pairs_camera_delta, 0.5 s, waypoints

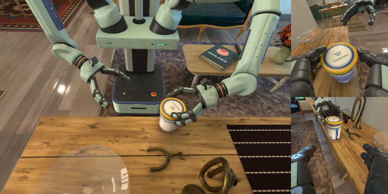R -129 -29 646, 77 63 13, -47 69 -55, 140, tips 0 -82 177, 15 81 178, -15 80 178. L 119 42 607, -92 35 20, -13 -71 69, 96, tips 0 62 177, 15 -47 178, -15 -66 178. Camera 653, 2 -62 -79

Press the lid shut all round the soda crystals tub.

R: position x=+0 y=+0 z=+0 thumb thumb_x=+0 thumb_y=+0 thumb_z=+0 middle middle_x=+0 middle_y=+0 middle_z=+0 | L: position x=+0 y=+14 z=+19 rotation rx=+0.0 ry=+0.0 rz=-0.1 grip=-15 thumb thumb_x=+0 thumb_y=-12 thumb_z=+0 index index_x=+0 index_y=+0 index_z=+0 middle middle_x=+0 middle_y=+19 middle_z=+0
